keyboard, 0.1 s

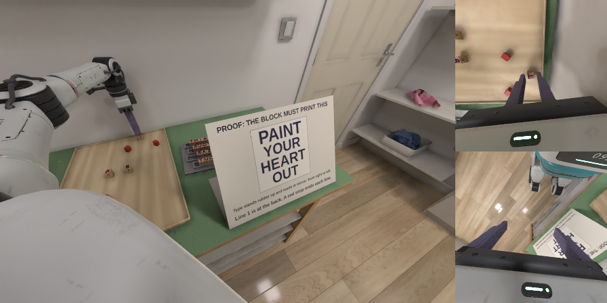R 273 88 62, 0 100 0, -83 0 56, 128. L -414 406 589, 0 100 0, -53 0 85, 31. Base. Head 34 43. Camera 465, 0 68 74, 100 0 0

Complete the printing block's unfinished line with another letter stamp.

L> d2
